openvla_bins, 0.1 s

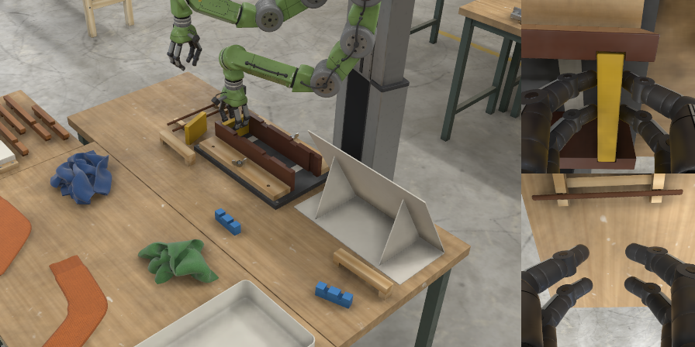R -269 -398 2332, 0 80 60, -76 39 -52, 33, tips 19 -25 147, 18 24 147, -18 24 147, -18 -24 147. L -90 -169 2226, -1 80 60, -66 -46 59, 16, tips 19 16 146, 18 -16 146, -18 -16 146, -18 16 146. Base. Camera 1273, 1 -80 -60

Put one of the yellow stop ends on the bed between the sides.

132 142 121 129 97 105 68 128 128 128 128 128 128 128 128 128 128 128 128 128 128 128 128 128 128 47 128 131 128 128 125 128 128 125 128 128 132 128 128 128 128
